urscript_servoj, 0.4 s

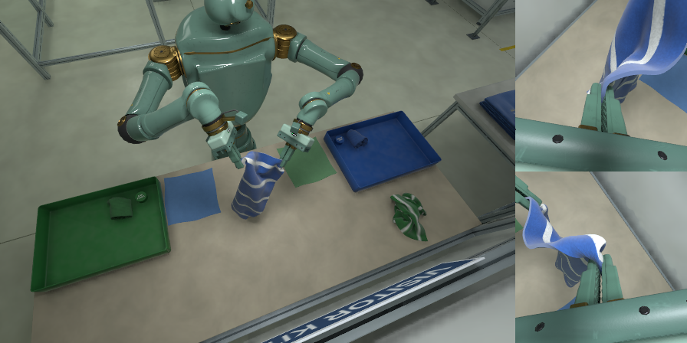R joints 91 32 -55 102 106 -112 29, 547 -104 484, 56 30 -77, 81 -40 43, 5. L joints 92 39 -77 104 98 -65 18, 542 48 396, 43 -59 -68, -88 -44 -18, 3. Torso joints 402. Base. Camera 878 -189 1094, -42 18 -89, 33 94 4
servoj([1.5894, 0.5499, -0.9530, 1.7861, 1.8454, -1.9608, 0.5062]) # right
rq_move(244) # right
servoj([1.6114, 0.6744, -1.3454, 1.8204, 1.7191, -1.1431, 0.3109]) # left
rq_move(248) # left
set_torso([0.402])
set_base([0.000, 0.000, 0.0000])

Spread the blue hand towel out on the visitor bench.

servoj([1.6155, 0.5364, -1.0028, 1.8040, 1.8355, -2.0198, 0.4801]) # right
rq_move(245) # right
servoj([1.7296, 0.6395, -1.4060, 1.8347, 1.7251, -1.3132, 0.3485]) # left
rq_move(247) # left
